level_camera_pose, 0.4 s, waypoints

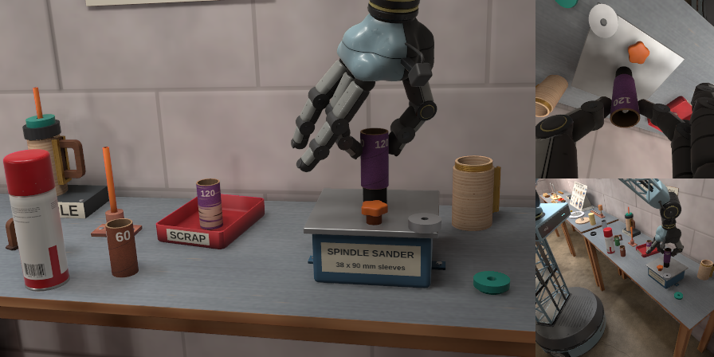R 128 246 910, -10 96 26, -97 -4 -22, 30, tips 0 -28 175, 30 102 174, 0 25 177, -30 94 176. Base. Camera 424, -2 30 95, 100 6 0
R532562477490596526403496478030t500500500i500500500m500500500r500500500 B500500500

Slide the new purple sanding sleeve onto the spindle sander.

R532570477491596526402496479015t500517494i500507496m500473490 B501500500
